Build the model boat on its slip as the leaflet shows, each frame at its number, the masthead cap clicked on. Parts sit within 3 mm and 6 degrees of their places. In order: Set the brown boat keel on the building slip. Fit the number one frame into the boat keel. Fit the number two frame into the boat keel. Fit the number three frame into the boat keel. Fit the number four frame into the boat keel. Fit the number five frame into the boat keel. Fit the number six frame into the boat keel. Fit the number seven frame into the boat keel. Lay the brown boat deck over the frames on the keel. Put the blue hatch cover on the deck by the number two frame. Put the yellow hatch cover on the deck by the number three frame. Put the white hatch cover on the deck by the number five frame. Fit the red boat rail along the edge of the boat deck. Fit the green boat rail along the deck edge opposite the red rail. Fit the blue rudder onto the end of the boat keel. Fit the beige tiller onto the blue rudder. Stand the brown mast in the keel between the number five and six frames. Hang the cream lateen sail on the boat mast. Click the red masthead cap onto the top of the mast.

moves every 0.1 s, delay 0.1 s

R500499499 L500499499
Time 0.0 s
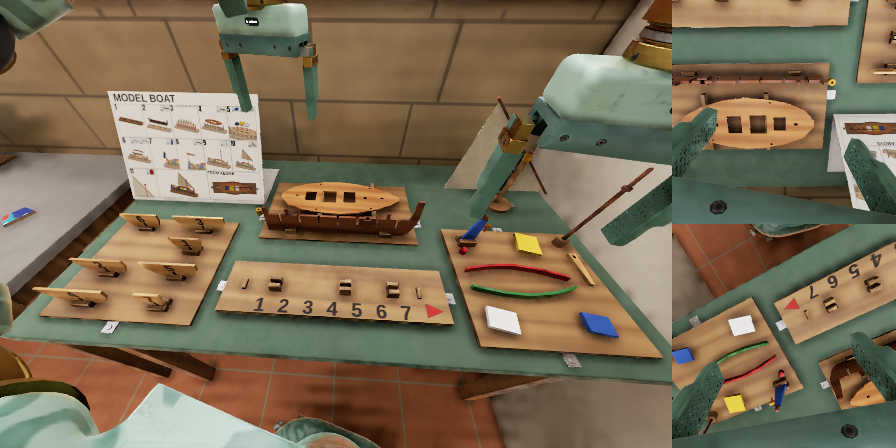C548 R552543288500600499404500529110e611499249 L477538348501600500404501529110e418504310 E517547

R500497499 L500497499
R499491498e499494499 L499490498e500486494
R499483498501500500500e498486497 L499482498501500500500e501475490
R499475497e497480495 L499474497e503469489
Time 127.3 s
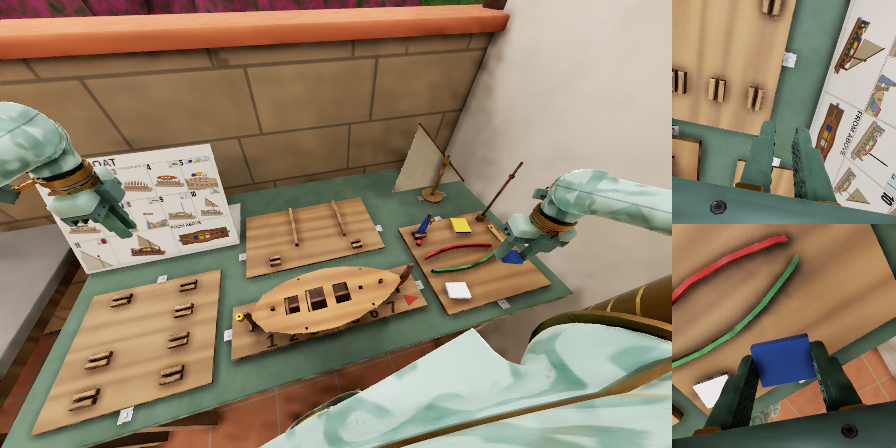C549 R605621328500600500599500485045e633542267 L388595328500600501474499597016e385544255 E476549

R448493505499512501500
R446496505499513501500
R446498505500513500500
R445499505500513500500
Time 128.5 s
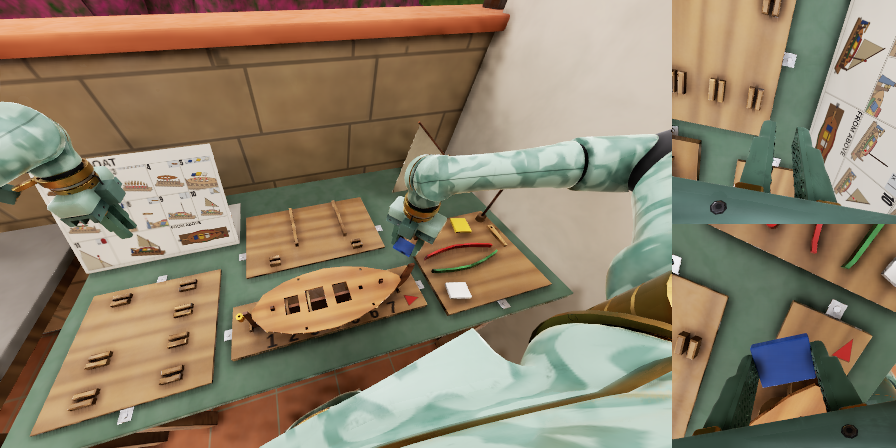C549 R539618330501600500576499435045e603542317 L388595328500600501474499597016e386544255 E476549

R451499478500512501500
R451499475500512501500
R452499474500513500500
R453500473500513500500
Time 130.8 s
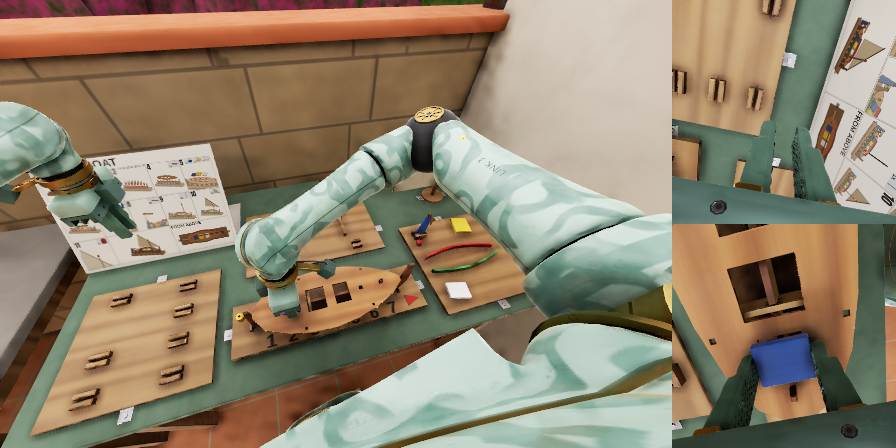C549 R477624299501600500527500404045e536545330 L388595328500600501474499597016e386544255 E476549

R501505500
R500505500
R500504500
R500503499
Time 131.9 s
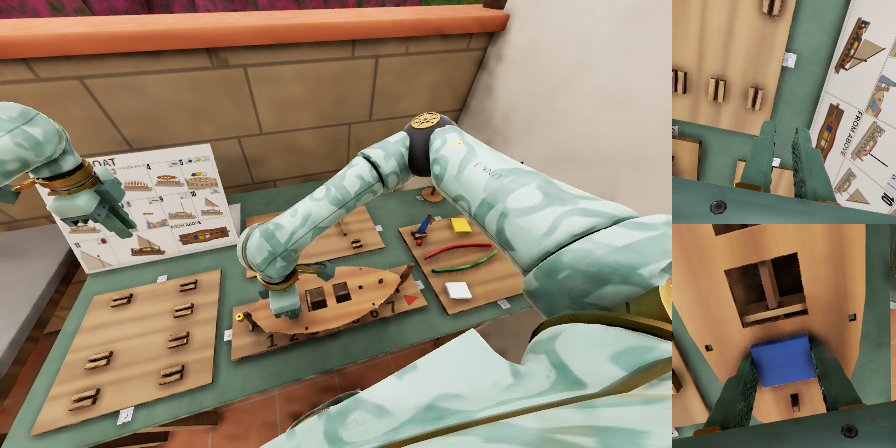C549 R477626299502600500527499404045e536547330 L388595328500600501474499597016e386544255 E476549

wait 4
R500500500500500500510
R500500500500500500509
hold
hold
R501498499
R502490500
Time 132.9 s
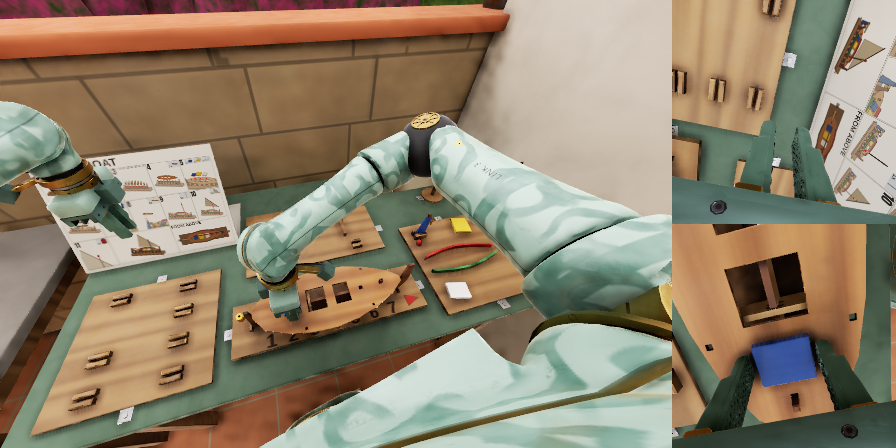C549 R477626299502600500527499404054e536546330 L388595328500600501474499597016e386544255 E476549

R505483502500501500518
R512481506
R521482512500501500500
R532485517500502500500
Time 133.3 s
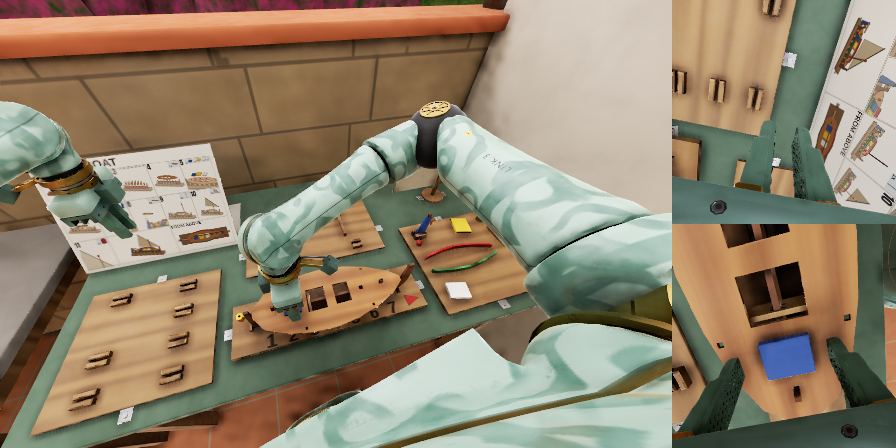C549 R481620301502600500526499403072e543541332 L388595328500600501474499597016e386544255 E476549

R540488522
R545491525500502499500
R547493526500503499500
R547496526500503499500
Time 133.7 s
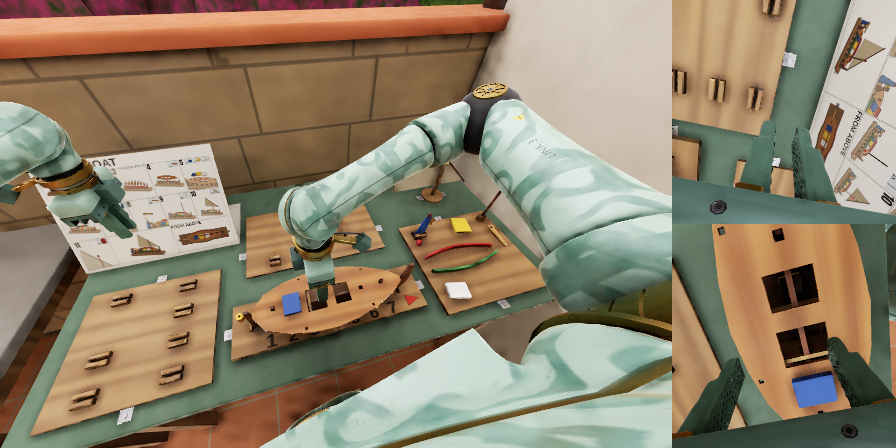C549 R497615310501600500523499403072e564537333 L388595328500600501474499597016e385544255 E476549

R547497526500503500500
R547498526
R548499526500502499500
R548500526500503499500
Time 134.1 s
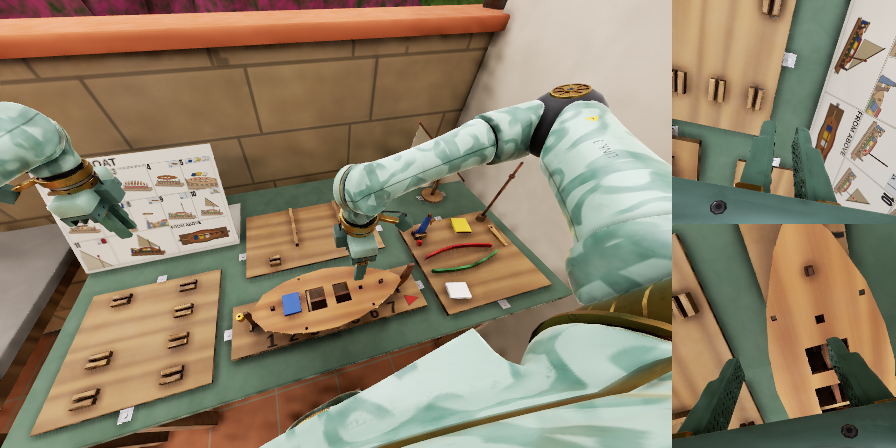C549 R514614319500600499520499402072e582537328 L388595328500600501474499597016e385544255 E476549

R547500526500503499500
R547500527500503499500
R547500527500503499500
R548500527500503500500
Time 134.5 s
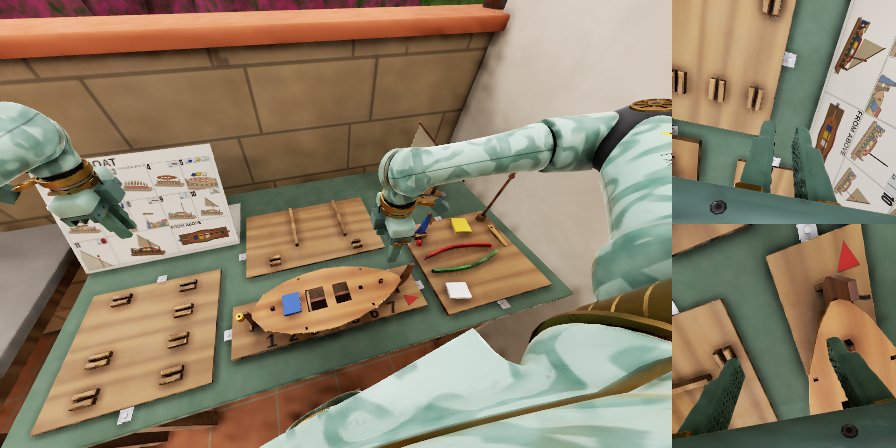C549 R536614332501600499515498401072e605539316 L388595328500600501474499597016e385544255 E476549

R547499526501502500500
R547499526501502500500
R546500526500503499500
R547501526500503499500
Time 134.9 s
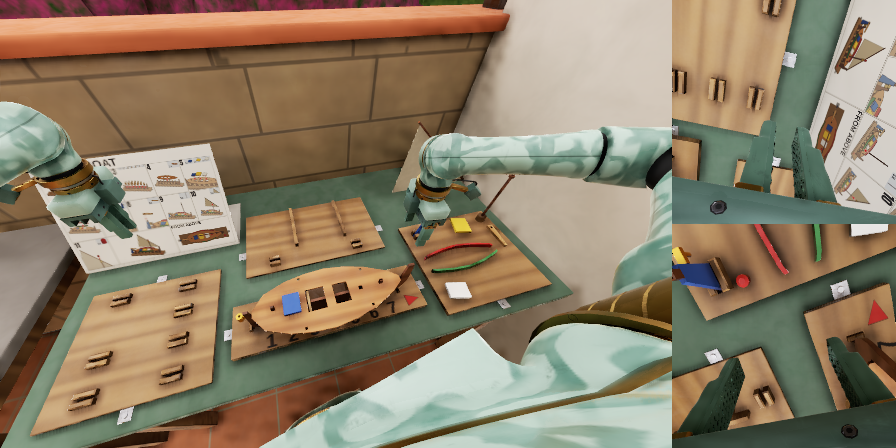C549 R556614343500600499512499401072e615540306 L388595328500600501474499597016e385544255 E476549

R547501526500503499500
R547502526501503500500
R546504526501503500500
R545507525
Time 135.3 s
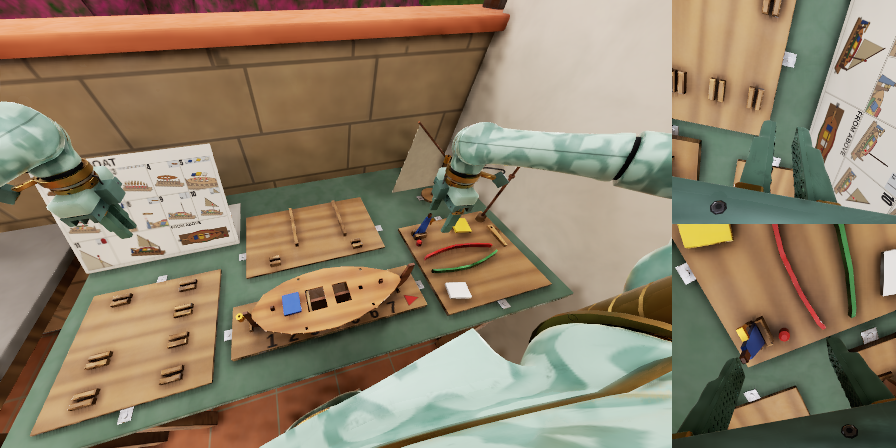C549 R575615354500600499508499400072e619541301 L388595328500600501474499597016e385544255 E476549

R543510525500502499500
R540513523500503499500
R535515520
R529519516501502500500e493501510
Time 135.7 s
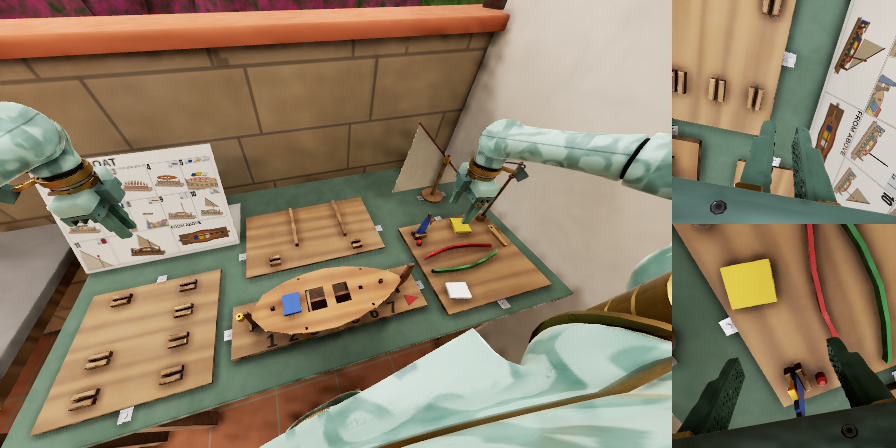C549 R593619364500600498504498400072e618542302 L388595328500600501474499597016e385544255 E476549

R523522514
R516524511501501499500
R510526506501502499500
R504523503
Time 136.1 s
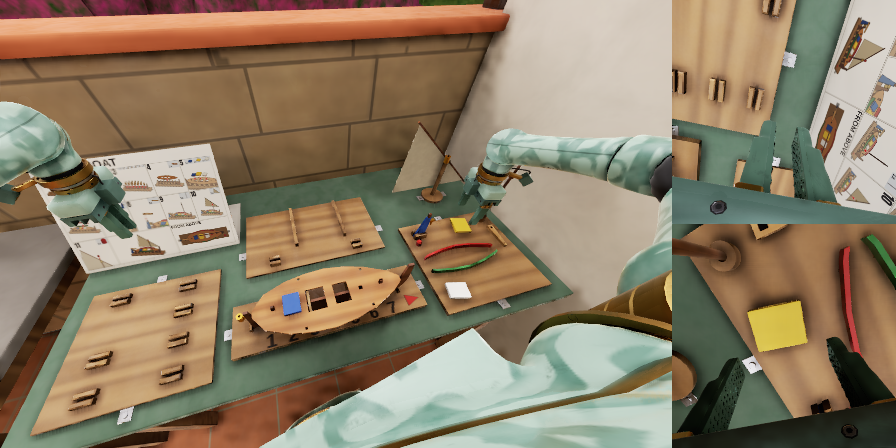C549 R602629369500600498502498400072e614544307 L388595328500600501474499597016e385544255 E476549

R501518501
R500510500
hold
hold
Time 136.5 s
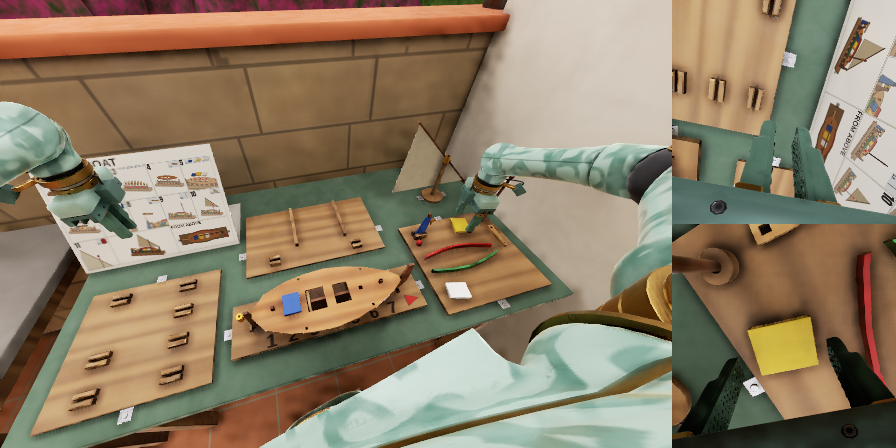C549 R603636370500600499501499400072e613546308 L388595328500600501474499597016e385544255 E476549

hold
hold
R500501500
R500506499
R499512499
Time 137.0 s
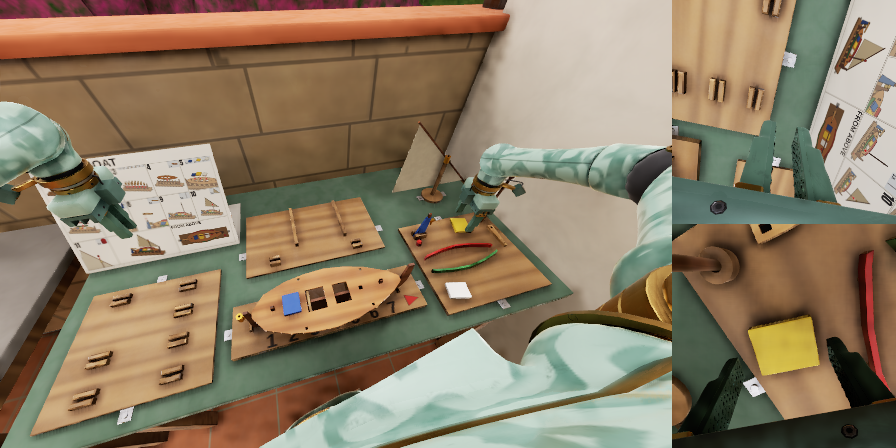C549 R603637370500600499501499400072e612546309 L388595328500600501474499597016e385544255 E476549

R499514499
R500512500
R500508500
R500504499
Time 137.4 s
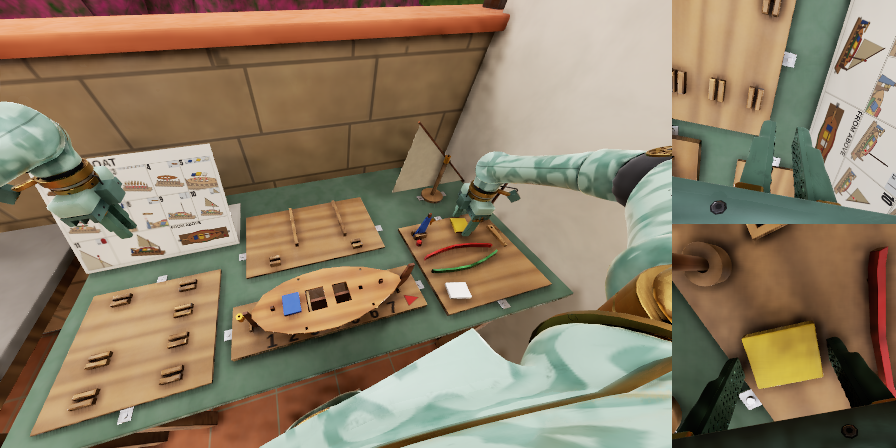C549 R603642370500600499501499400072e611548310 L388595328500600501474499597016e385544255 E476549

hold
hold
hold
R500500500500500500460
R500500500500500500460
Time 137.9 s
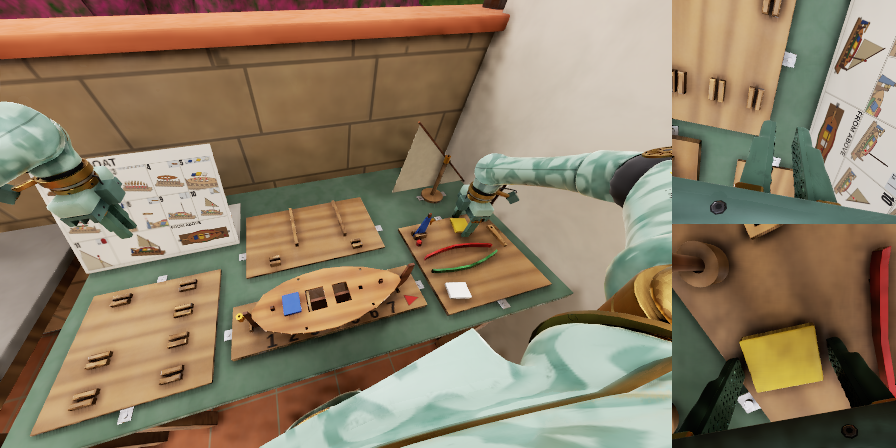C549 R603642370500600499501499400072e611548310 L388595328500600501474499597016e385544255 E476549

R500499500500500500460
R500499500500500500490
R500494500500500500490
R500483499500499500490
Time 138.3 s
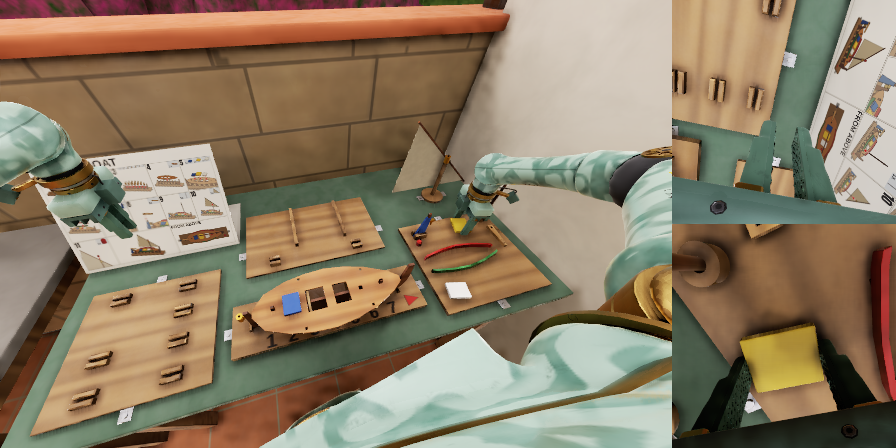C549 R603641370500600499501499400057e611548310 L388595328500600501474499597016e385544255 E476549

R498473497
R494469496500499500500
R490469494500499500500
R487471492500498500500
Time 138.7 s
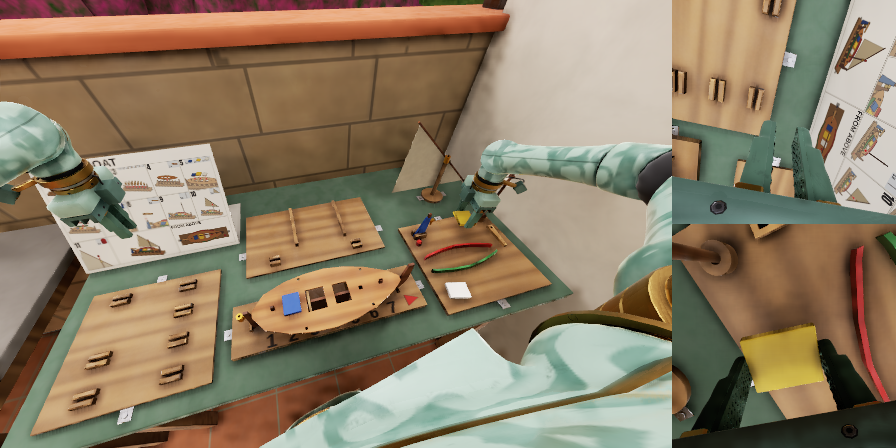C549 R601631369500600499503499400057e614545307 L388595328500600501474499597016e385544255 E476549

R483474489
R479477486499498500500
R473479483499498500500
R469482481499498500500
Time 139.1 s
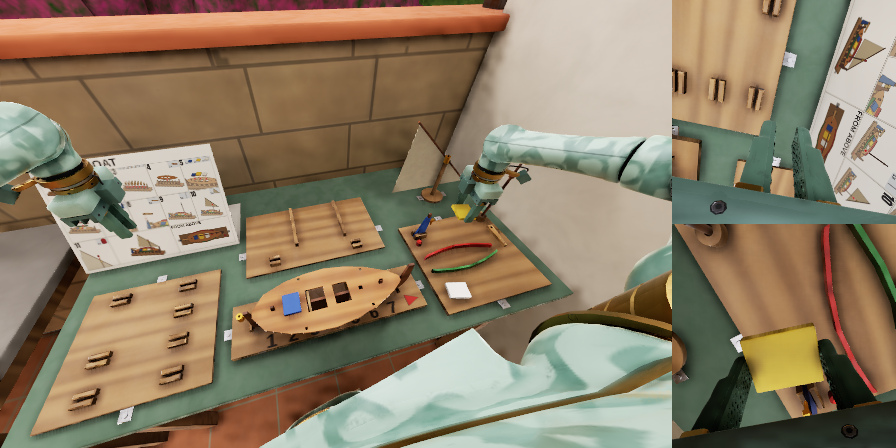C549 R592619363501600499506499400057e619542301 L388595328500600501474499597016e385544255 E476549

R465485479499498500500
R462488477499498501500
R459491474499497501500
R456493473500497501500
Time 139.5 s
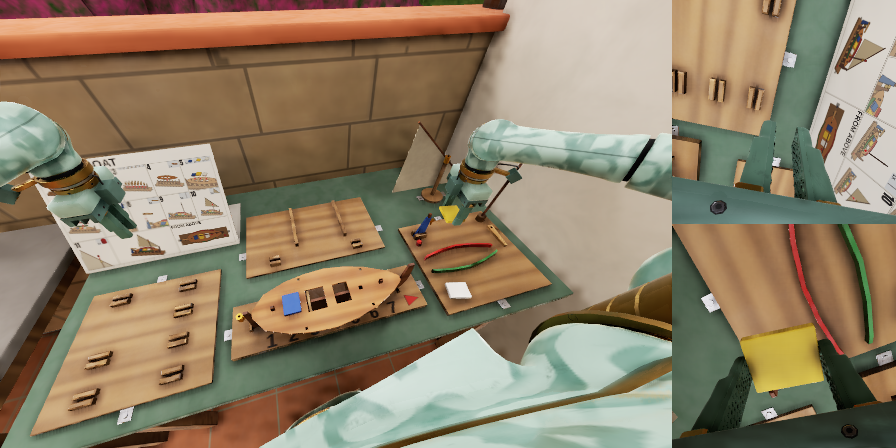C549 R576614354501600499509499400057e620541300 L388595328500600501474499597016e385544255 E476549

R454495472500497500500e494495510
R453498471499497500500
R453498471499497501500
R453500471499497501500
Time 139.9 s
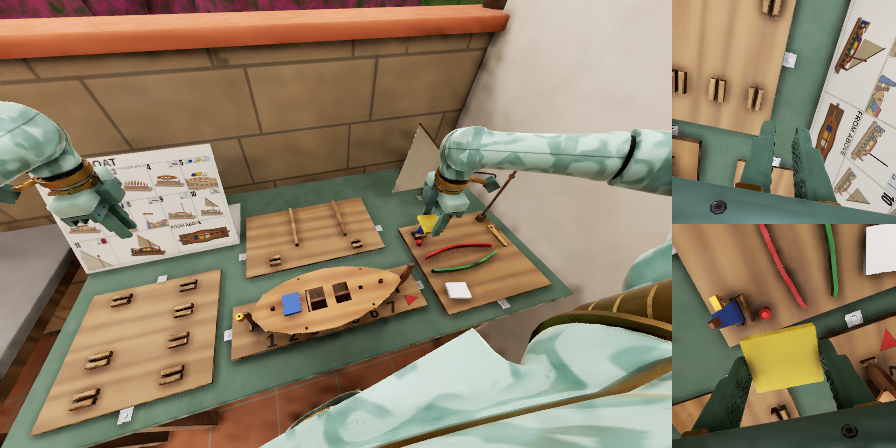C549 R557612342501600500513500401057e616540305 L388595328500600501474499597016e386544255 E476549

R454500472
R454500471499498500500
R454500471499497500500
R453500472499497501500
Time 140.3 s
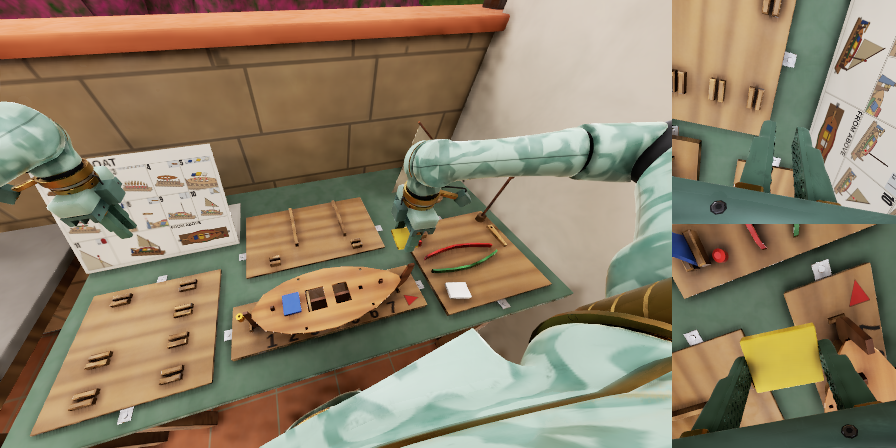C549 R538612331501600499517499401057e605539316 L388595328500600501474499597016e386544255 E476549

R454500472500497501500e461495527
R454501471500497501500
R454501471500497500500
R454502472499497500500
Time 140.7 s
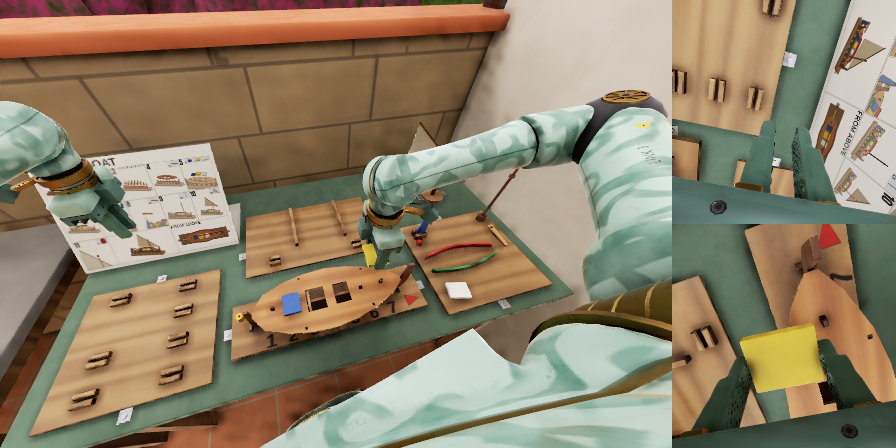C549 R519613319502600500521499402057e587537327 L388595328500600501474499597016e385544255 E476549

R455503473499497501500
R455504473500497501500
R459506474500498501500
R463508477500498501500
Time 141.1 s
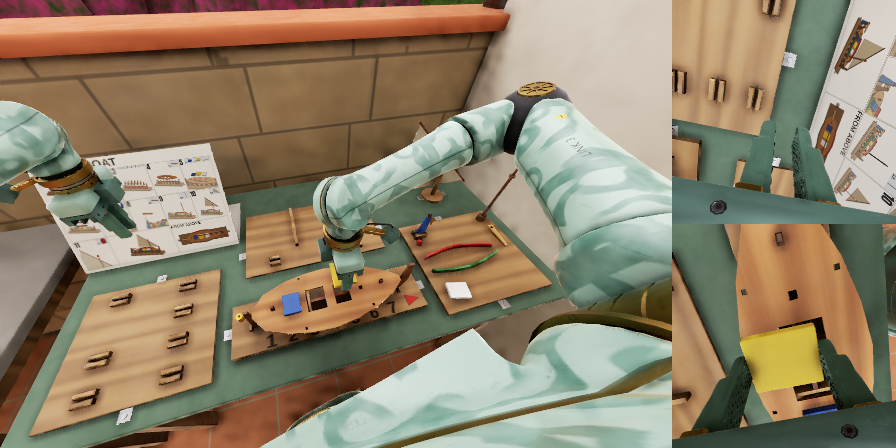C549 R501615308502600500524499403057e564538333 L388595328500600501474499597016e386544255 E476549

R470510482500498501500
R477512486
R486514491499499501500
R493514496
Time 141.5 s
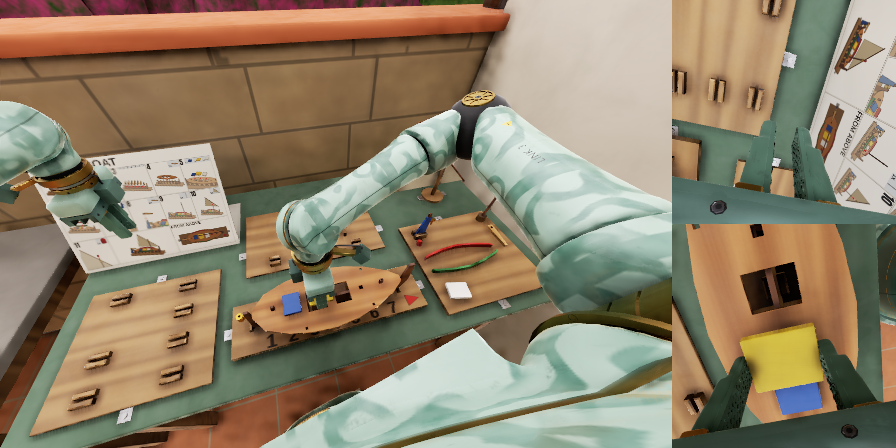C549 R491619302501600500526499403057e553540333 L388595328500600501474499597016e386544255 E476549

R498510498500499500500
hold
hold
hold
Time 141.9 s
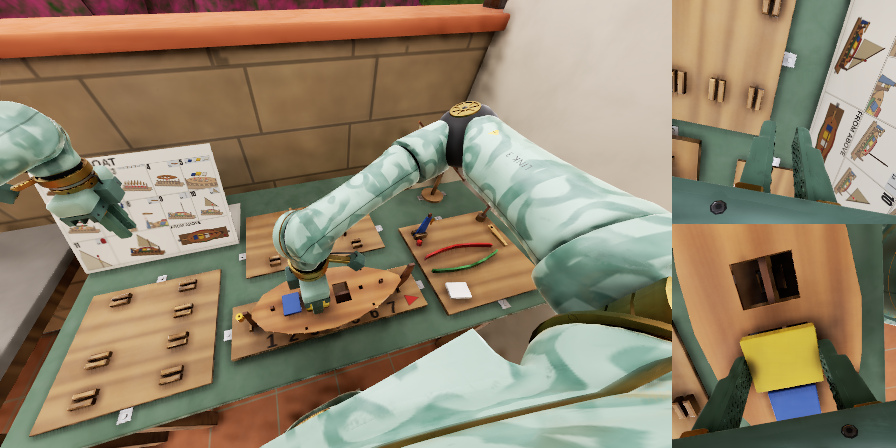C549 R490622302501600499527499404057e550544333 L388595328500600501474499597016e385544255 E476549

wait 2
R500500500
R500502500
R500505500
R500506500
R500505500
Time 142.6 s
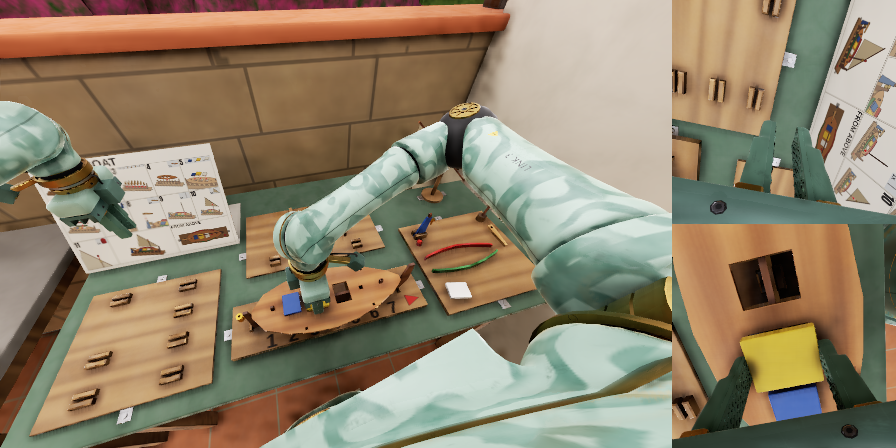C549 R490624302501600499527499404057e550544333 L388595328500600501474499597016e385544255 E476549

R500504500
R501504500500501500500
R501503500
hold
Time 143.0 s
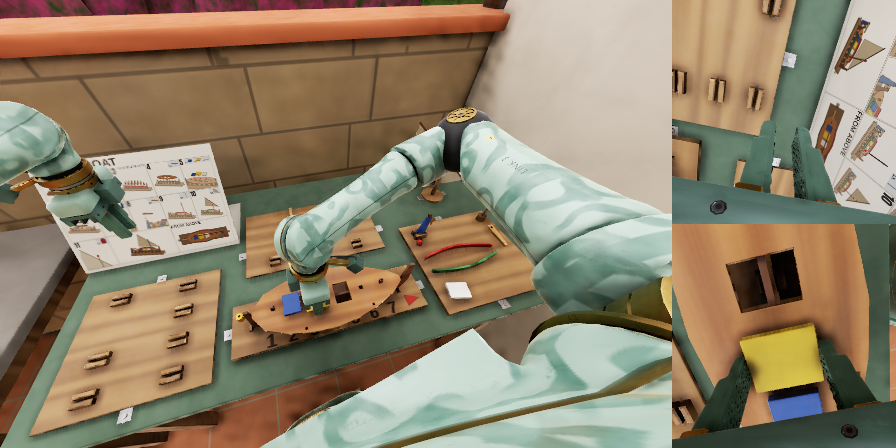C549 R490626302501600499527499404057e550546333 L388595328500600501474499597016e386544255 E476549

hold
R500500500
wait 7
R500500500500500500510
R500500500500500500509
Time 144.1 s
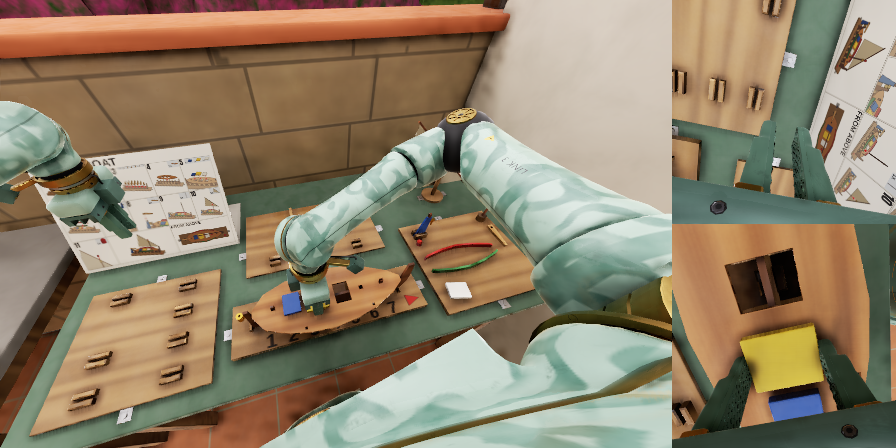C549 R490626302501600499526499404059e550546333 L388595328500600501474499597016e385544255 E476549

hold
hold
R501497499
R501489500500498500500
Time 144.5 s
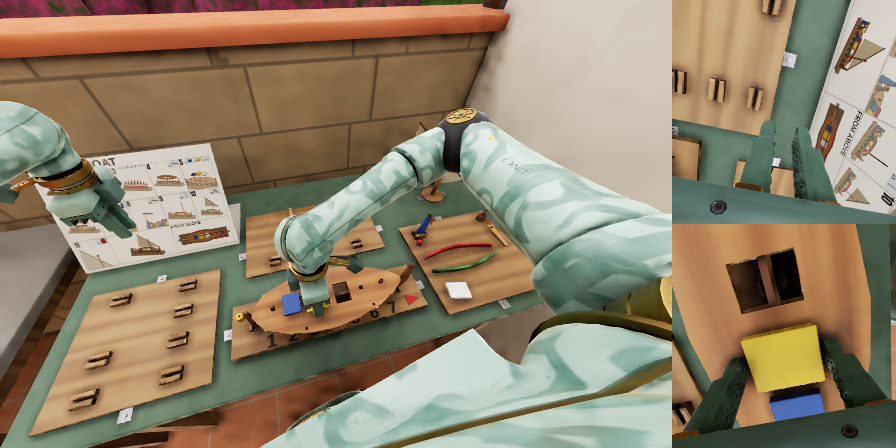C549 R490625302502600499526499404066e550546333 L388595328500600501474499597016e386544255 E476549

R503482501500496500500
R508479504500494500503
R514480508500492500500
R521483513500490500500
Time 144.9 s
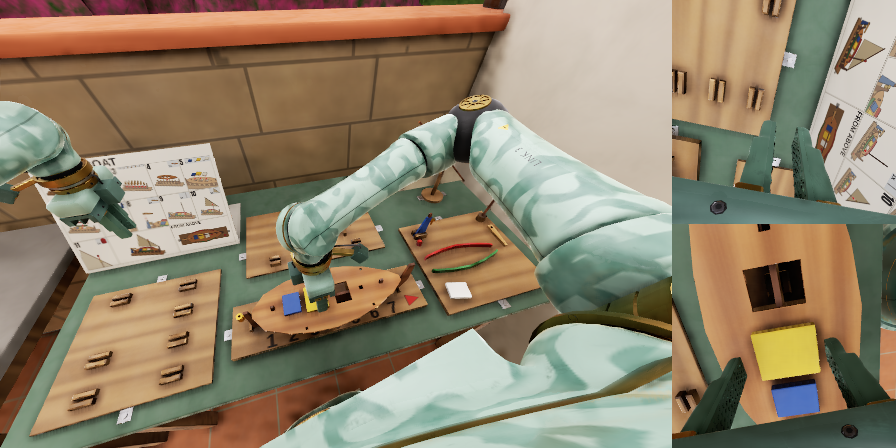C549 R493619303501600499533499406069e553542333 L388595328500600501474499597016e386544255 E476549

R528486517500489500500
R536489521500487500500
R541492524500485500500
R544495526500484499500
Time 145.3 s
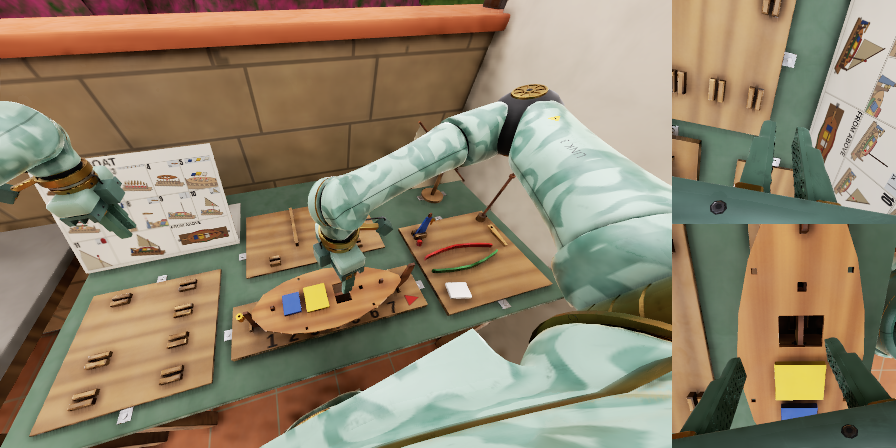C549 R507613312500600499552499414069e574538331 L388595328500600501474499597016e386544255 E476549

R544497527501483499500
R544499527501483499500
R545500526500484499500
R543500524500485500500
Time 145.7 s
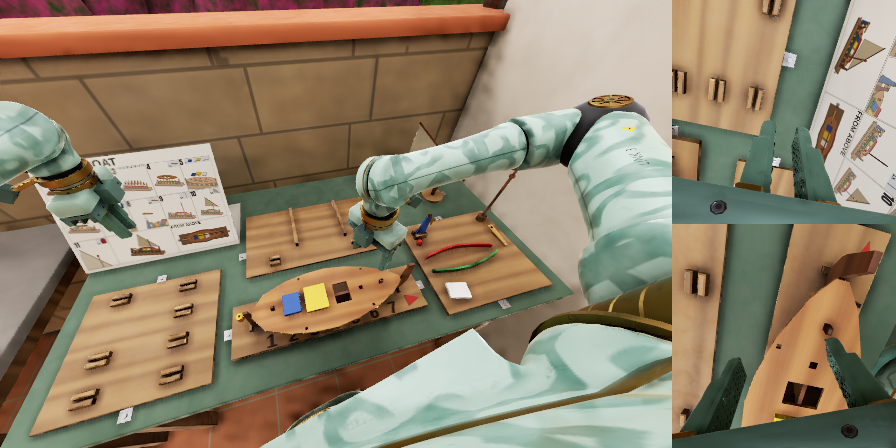C549 R526612323501600499571499430069e595539323 L388595328500600501474499597016e385544255 E476549

R541500520500486500500
R540500515500487499500
R539500509501487499500
R539499503501487500500
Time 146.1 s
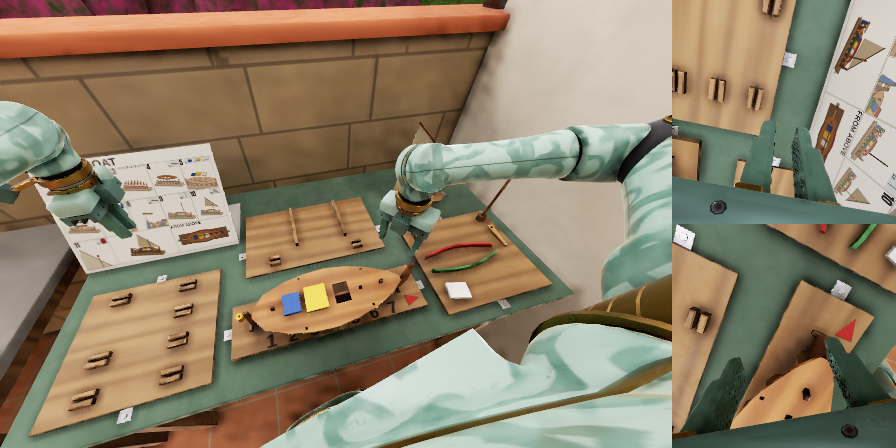C549 R542612330500600499584499445069e610541312 L388595328500600501474499597016e386544255 E476549

R539499497500488500500
R538500491500488499500
R537500486500487499500
R536500482500487500500
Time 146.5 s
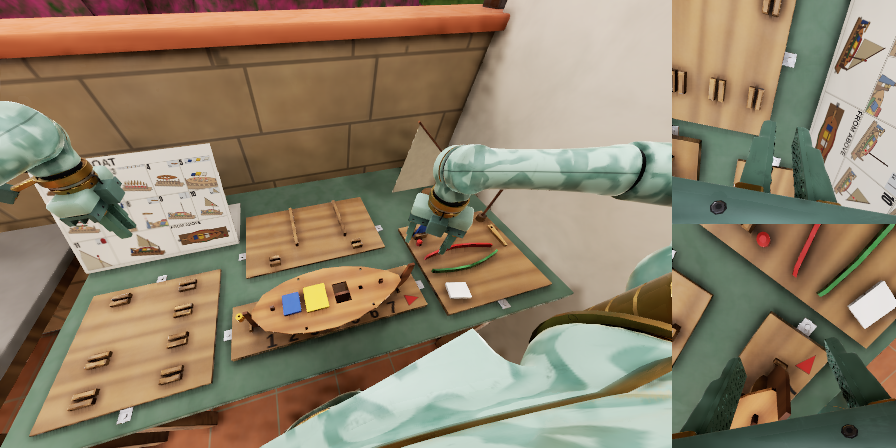C549 R558612327500600499592499462069e622541297 L388595328500600501474499597016e385544255 E476549

R536502480500488500500
R533505479500488500500
R529509481500489499500
R525514484500489499500e511502471
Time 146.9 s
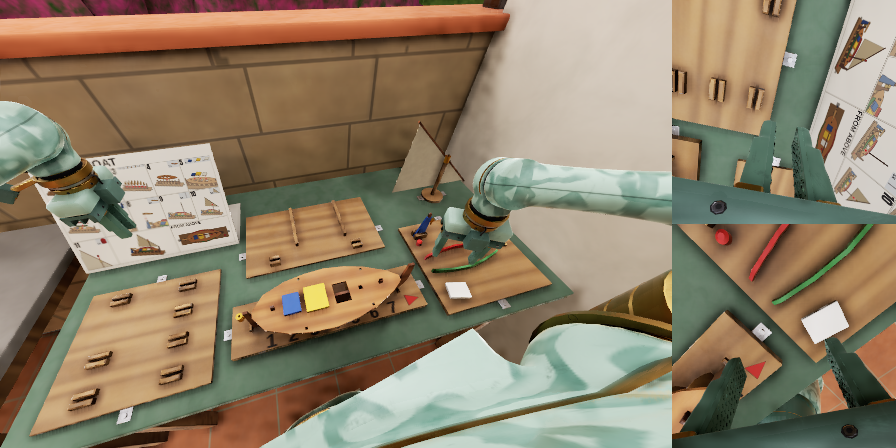C549 R572614319500600499598500478069e630541281 L388595328500600501474499597016e385544255 E476549

R521518486499490500500e508504476
R517523489500490500500
R514527491500490500500
R509530494500490500500
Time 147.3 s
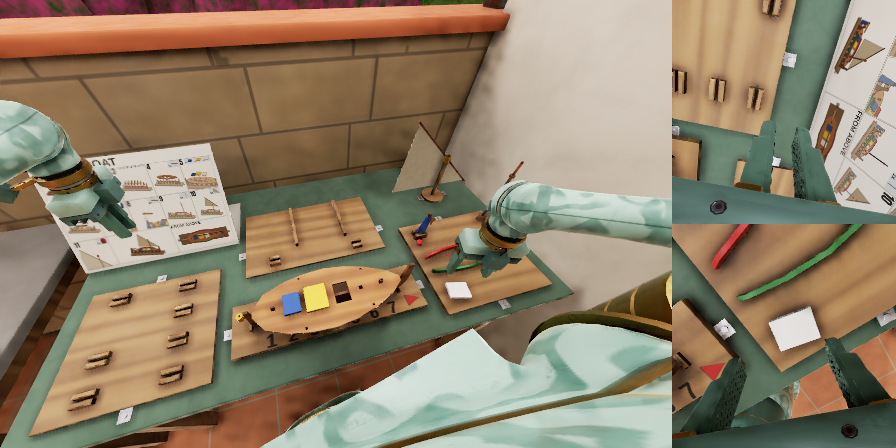C549 R579624314499600499600501493069e632542273 L388595328500600501474499597016e385544255 E476549

R505529497500491500500
R503525498500493500500
R501518499500495500500
R500509499
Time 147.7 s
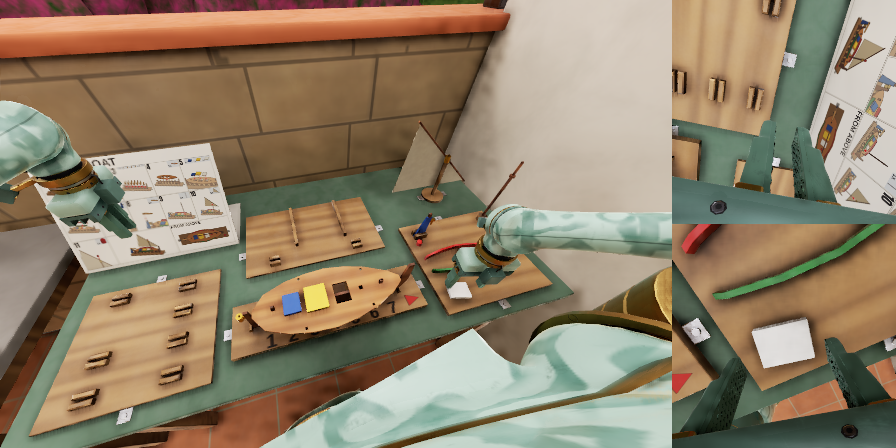C549 R580634313499600498600501504069e631542278 L388595328500600501474499597016e385544255 E476549

hold
hold
hold
hold
R500506500501500500500
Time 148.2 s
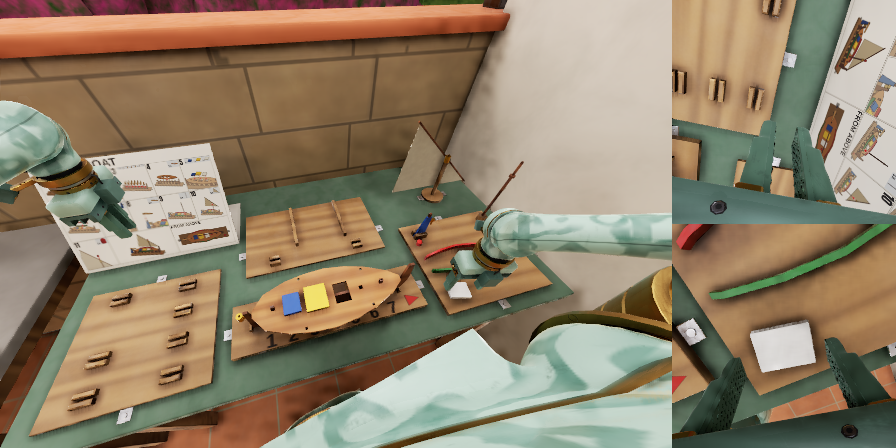C549 R580635313499600498600501505069e631542278 L388595328500600501474499597016e385544255 E476549

R500512500
R500514499
R500511500
R500507500
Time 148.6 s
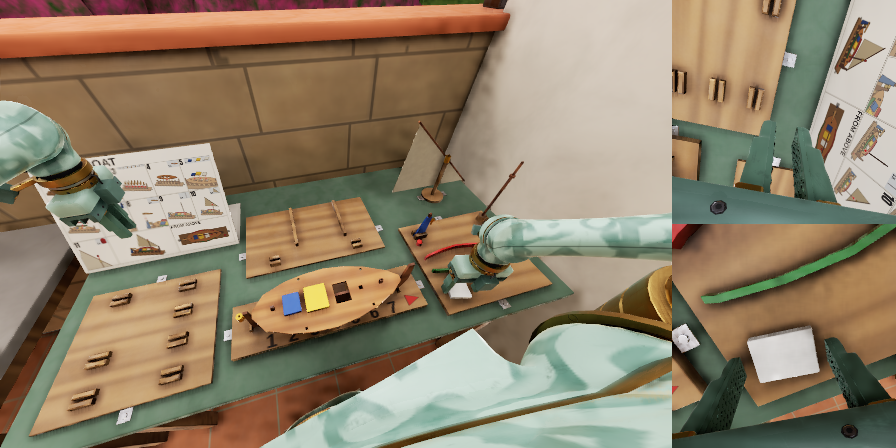C549 R580640313500600499600501505069e630543281 L388595328500600501474499597016e385544255 E476549

R500504499
hold
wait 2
R500499500500501500460
R500500500500501500460
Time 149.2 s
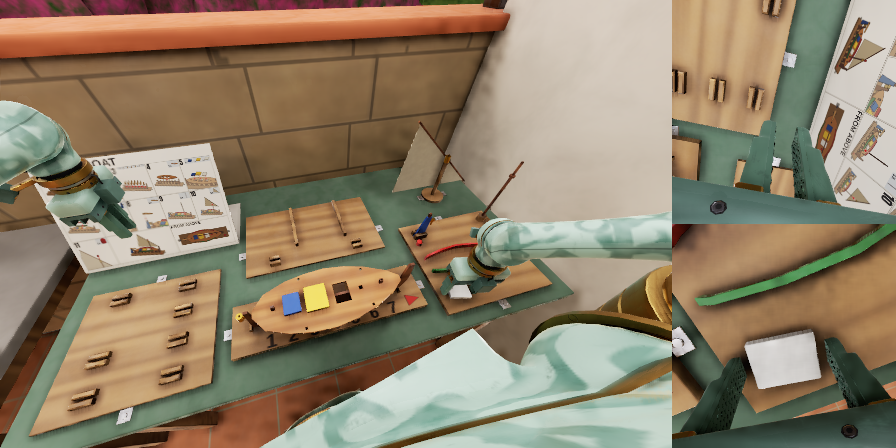C549 R580641313499600499600501504069e629543282 L388595328500600501474499597016e385544255 E476549

R500500500501500500460
R500500500500500500490
R500494500500501500490
R500483500500504500490
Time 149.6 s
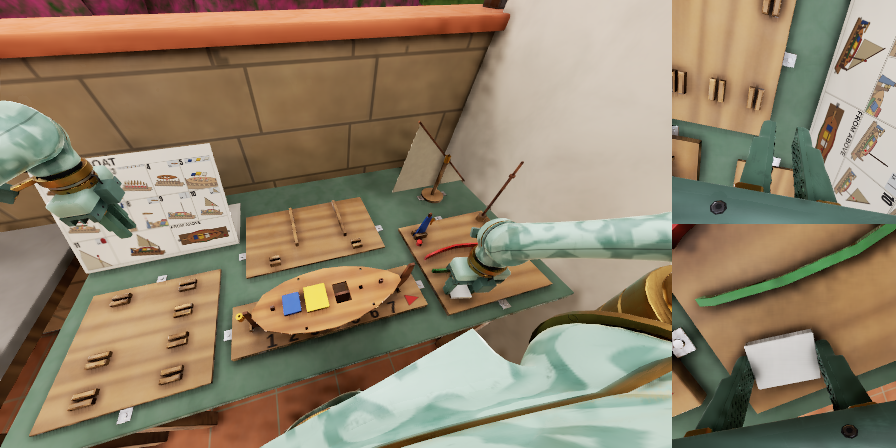C549 R580641313499600499600501504053e629543282 L388595328500600501474499597016e385544255 E476549

R499471500500508500500
R498463501500511500500
R495461503500513500500
R492463505500513500500
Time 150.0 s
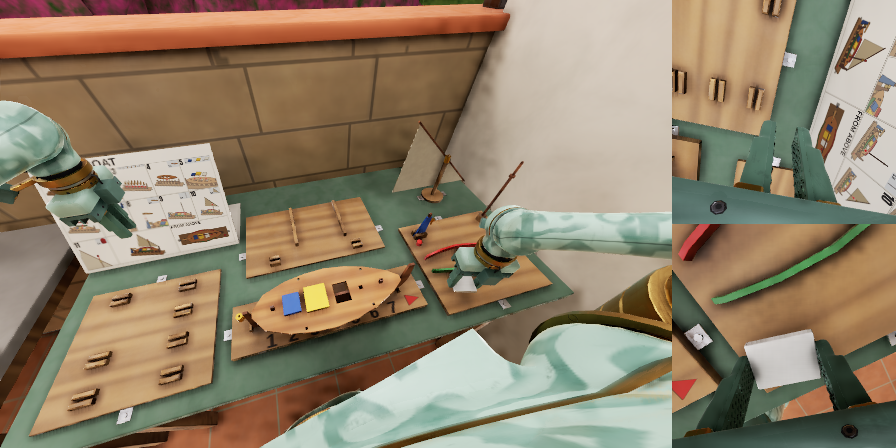C549 R580629314499600500600501491053e632541274 L388595328500600501474499597016e385544255 E476549

R489467507499512500500
R487471508499511500500
R484476510500510500500
R481481512500510500500
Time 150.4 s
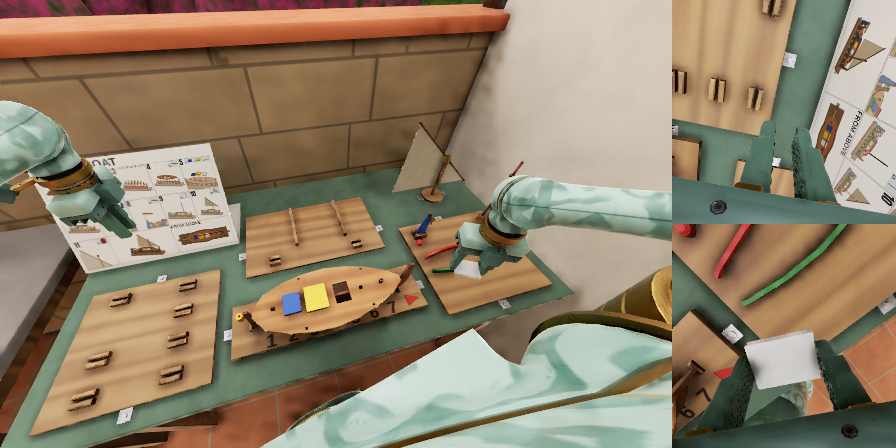C549 R575615317500600500597500474053e631540277 L388595328500600501474499597016e385544255 E476549

R478485514500510500500
R476490516500510500500
R473494518500511500500
R469497518500512501500
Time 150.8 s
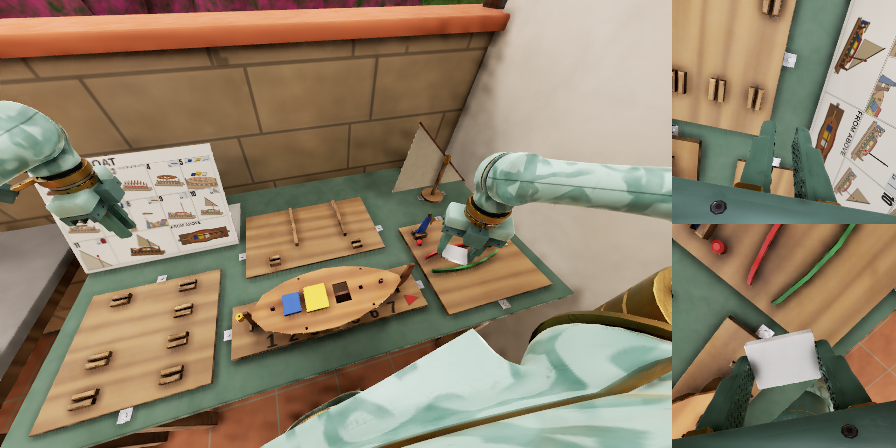C549 R566610323500600500592500460053e626541290 L388595328500600501474499597016e385544255 E476549

R466499517500513501500
R465500513500513500500
R465499507500512500500
R464499501500512500500
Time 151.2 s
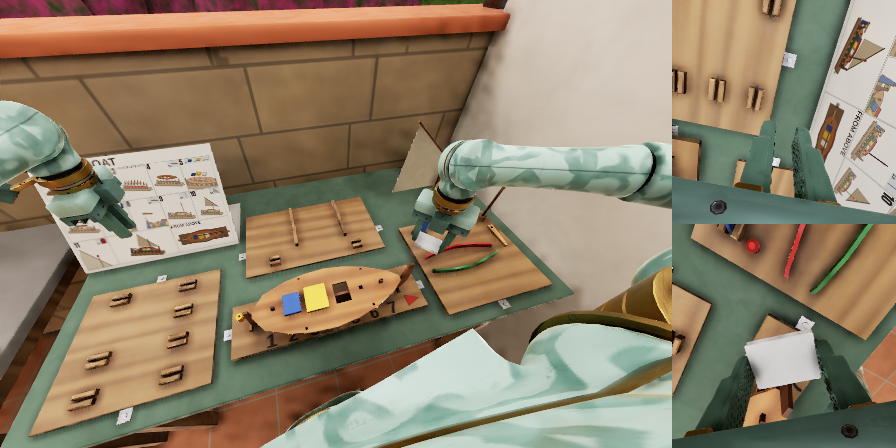C549 R552610329501600499583499444053e616542305 L388595328500600501474499597016e385544255 E476549

R464499496500512501500e474499527
R465499491500512501500e475498524
R465499484500513501500e473497523
R462500477500514500500e468499525
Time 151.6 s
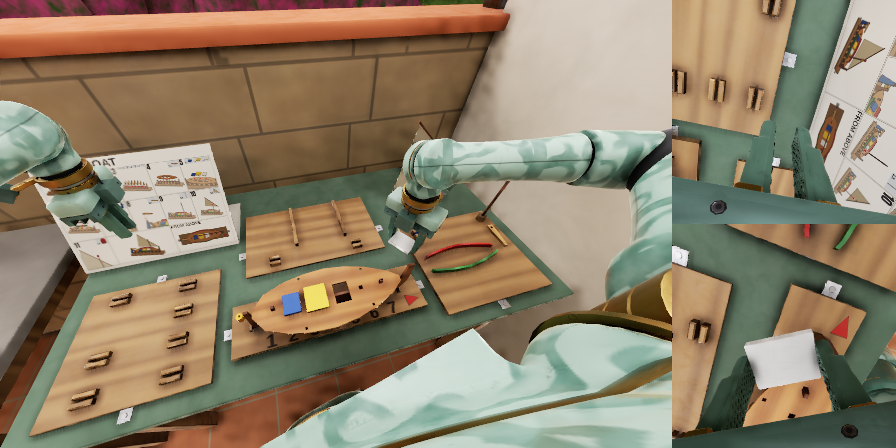C549 R537610327500600499571499430053e605542316 L388595328500600501474499597016e385544255 E476549

R460500474500516500500
R458501471500517500500
R460503471500516501500
R464505473500515501500
